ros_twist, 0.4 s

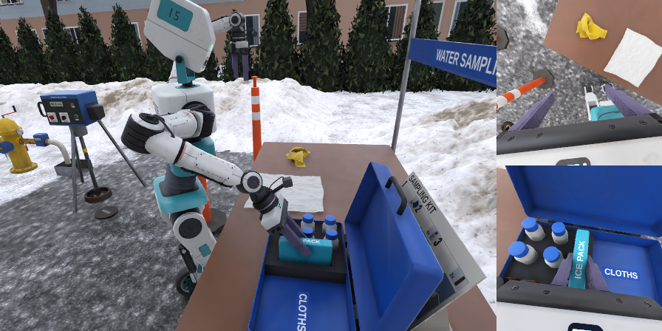R 225 -646 91, 51 -35 -79, -56 -83 0, 32. L 386 212 465, 0 0 -100, 0 -100 0, 128. Base. Camera -165 -1213 667, 34 85 -42, 92 -39 -5

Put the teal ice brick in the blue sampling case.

right_twist: {linear: {x: 0.000, y: 0.000, z: -0.024}, angular: {x: 0.00, y: 0.00, z: 0.00}}
right_gripper: {position: 0.022}
left_twist: {linear: {x: 0.000, y: 0.000, z: 0.000}, angular: {x: 0.00, y: 0.00, z: 0.00}}
left_gripper: {position: 0.128}
cmd_vel: {linear: {x: 0.000, y: 0.000}, angular: {z: 0.000}}
